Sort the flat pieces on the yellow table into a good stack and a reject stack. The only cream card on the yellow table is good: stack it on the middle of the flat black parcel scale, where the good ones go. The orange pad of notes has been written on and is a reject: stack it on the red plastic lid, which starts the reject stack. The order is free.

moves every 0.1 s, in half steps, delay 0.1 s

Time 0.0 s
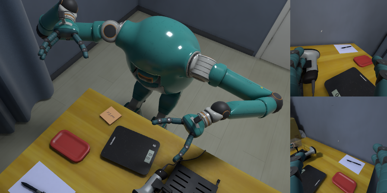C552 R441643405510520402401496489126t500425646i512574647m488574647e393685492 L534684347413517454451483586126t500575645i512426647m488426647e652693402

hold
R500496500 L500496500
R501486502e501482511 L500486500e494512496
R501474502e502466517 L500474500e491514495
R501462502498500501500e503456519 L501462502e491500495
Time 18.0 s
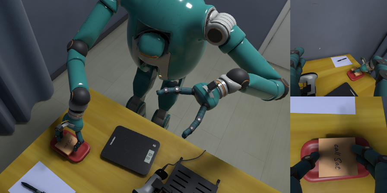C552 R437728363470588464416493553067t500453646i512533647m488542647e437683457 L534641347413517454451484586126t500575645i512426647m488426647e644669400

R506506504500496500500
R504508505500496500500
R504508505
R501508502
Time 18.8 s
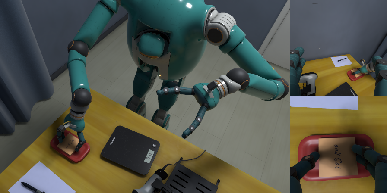C552 R438732364471588463414493551067t500454646i512533647m488542647e437684459 L534641348413517454451484586126t500575645i512426647m488426647e644669400

hold
hold
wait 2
R500500500
Rt500505500i500499500m500493500
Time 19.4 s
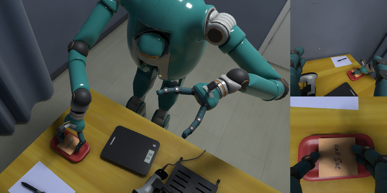C552 R438732364471588463414494551069t500452646i512533647m488543647e437684458 L534641347413517454451484586126t500575645i512426647m488426647e644669400

Rt500502500m500497500
Rt500499500i500501500m500501500
Rt500498500i500503500m500502500
Rt500497500i500504500m500503500
Rt500496500i500505500m500504500
Rt500490500i500517500m500510500
Rt500485500i500526500m500517500
Rt500480500i500524500m500520500
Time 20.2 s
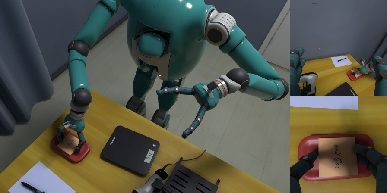C552 R438732364471588463414493551086t500445646i512544647m488551647e437684458 L534641347413517454451484586126t500575645i512426647m488426647e644669400

Rt500488500i500518500
Rt500495499i500511499
hold
hold
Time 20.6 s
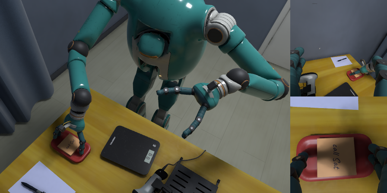C552 R438732364471588463414493551120t500431646i512567647m488568647e437684458 L534641347413517454451484586126t500575645i512426647m488426647e644669400

hold
hold
R501486502
R504466505
